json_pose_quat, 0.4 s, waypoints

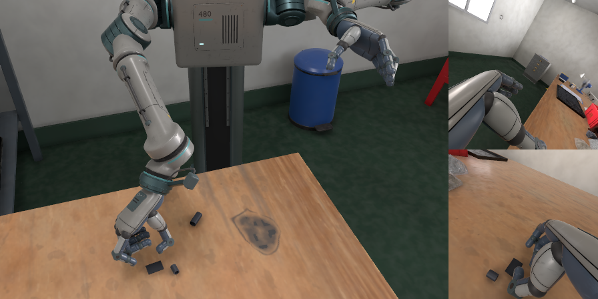R 799 -175 26, 33 17 -93, 51 -86 2, 22, tips 17 20 105, 16 76 106, 6 37 87, -9 31 78, -18 32 70. L 582 252 301, 87 -38 -33, -41 -91 -4, 93, tips 15 10 122, 21 -103 119, 4 -105 123, -13 -106 119, -28 -102 98. Camera 1349 -61 746, -77 5 -64, 6 100 0
{"right": {"position": [0.799, -0.175, 0.026], "rotation": [0.040, -0.946, -0.261, -0.187], "gripper": 0.022, "thumb": [0.017, 0.020, 0.105], "index": [0.016, 0.076, 0.106], "middle": [0.006, 0.037, 0.087], "ring": [-0.009, 0.031, 0.078], "little": [-0.018, 0.032, 0.070]}, "left": {"position": [0.582, 0.252, 0.301], "rotation": [0.107, 0.794, -0.184, 0.570], "gripper": 0.093, "thumb": [0.015, 0.010, 0.122], "index": [0.021, -0.103, 0.119], "middle": [0.004, -0.105, 0.123], "ring": [-0.013, -0.106, 0.119], "little": [-0.028, -0.102, 0.098]}}

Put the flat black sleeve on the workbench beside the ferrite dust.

{"right": {"position": [0.797, -0.166, 0.020], "rotation": [0.040, -0.955, -0.227, -0.184], "gripper": 0.021, "index": [0.016, 0.077, 0.106], "middle": [0.006, 0.036, 0.087], "little": [-0.018, 0.032, 0.071]}}
